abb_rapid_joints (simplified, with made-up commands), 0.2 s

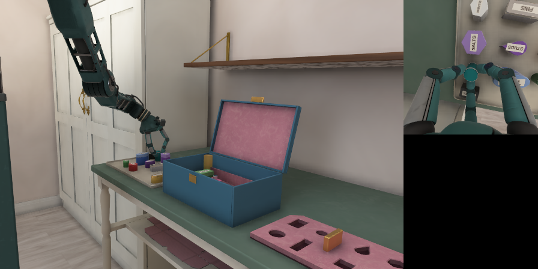R joints -48 30 49 -56 -71 -99, 491 262 45, 18 -21 -96, -92 32 -24, 23, tips 0 -20 152, 18 11 152, -17 10 152. Torso joints 719. Base. Camera -109 -907 349, 57 80 -17, 82 -58 2
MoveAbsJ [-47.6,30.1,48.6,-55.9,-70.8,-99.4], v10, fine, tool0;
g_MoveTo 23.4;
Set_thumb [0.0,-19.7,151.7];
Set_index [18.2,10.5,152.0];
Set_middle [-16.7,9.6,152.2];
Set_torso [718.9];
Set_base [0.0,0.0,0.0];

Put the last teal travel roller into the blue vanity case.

MoveAbsJ [-47.5,28.7,54.5,-54.7,-73.2,-103.2], v150, fine, tool0;
g_MoveTo 8.8;
Set_thumb [0.0,-12.2,148.1];
Set_index [7.9,4.9,147.0];
Set_middle [-6.5,3.1,146.5];
